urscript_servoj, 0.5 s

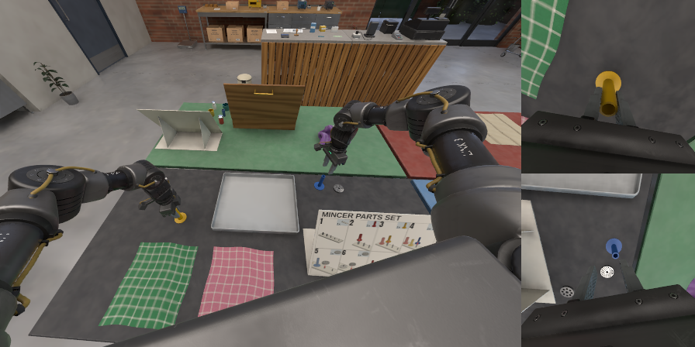R joints 90 42 -125 67 -58 13 29, 575 -465 176, -1 0 -100, 100 0 -1, 42. L joints 77 19 -125 61 -49 7 49, 582 266 57, 0 0 -100, 100 0 0, 23. Torso joints 905. Base. Head -14 50. Camera 124 -19 796, 62 -16 -77, -25 -97 0
servoj([1.5790, 0.7299, -2.1851, 1.1759, -1.0076, 0.2327, 0.5071]) # right
rq_move(158) # right
servoj([1.3426, 0.3289, -2.1887, 1.0600, -0.8612, 0.1174, 0.8471]) # left
rq_move(201) # left
set_torso([0.905])
set_base([0.000, 0.000, 0.0000])
set_head([-0.2492, 0.8805])

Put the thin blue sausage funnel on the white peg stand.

servoj([1.4117, 0.6350, -2.1545, 0.8847, -0.9413, 0.2993, 0.3844]) # right
servoj([1.3404, 0.3284, -2.1892, 1.0574, -0.8594, 0.1176, 0.8461]) # left
rq_move(220) # left
set_torso([0.906])
set_base([0.000, 0.000, 0.0002])
set_head([-0.2493, 0.8818])
